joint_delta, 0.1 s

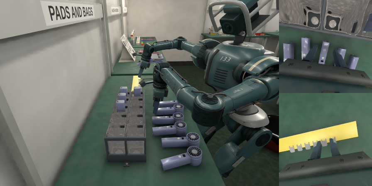R joints 116 86 -115 113 80 -74 38, 436 -432 911, 33 -5 -94, -17 -98 -1, 28. L joints 84 21 -81 104 78 -95 68, 432 24 900, 14 -3 -99, -24 -97 0, 52. Torso joints 320. Base. Camera 620 726 1351, -14 -88 -45, -99 16 -2

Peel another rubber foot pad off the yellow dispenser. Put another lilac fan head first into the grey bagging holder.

R493536499489492509456500 L504485489466535496487500 B500500500
